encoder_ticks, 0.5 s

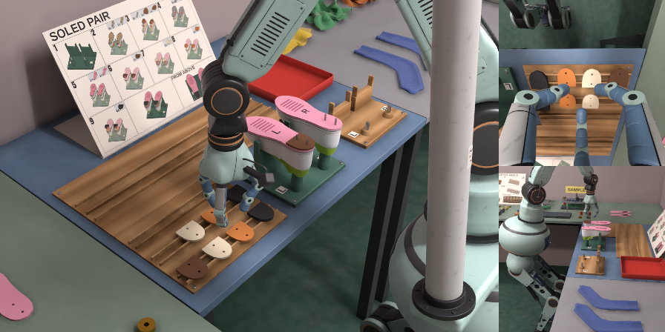R joints -38 17 124 -12 32 -12, 290 239 97, 0 -1 -100, 50 87 0, 44, tips 0 -30 146, 26 15 146, -26 15 146. Torso joints 223. Base. Camera -300 861 849, 52 -60 -61, -75 -66 1
1619,2242,3456,1907,2412,1908,44,0,-30,146,26,15,146,-26,15,146,223,0,0,2048

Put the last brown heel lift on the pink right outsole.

1527,2381,3334,1892,2405,2007,44,0,-30,146,26,15,146,-26,15,146,223,0,0,2048
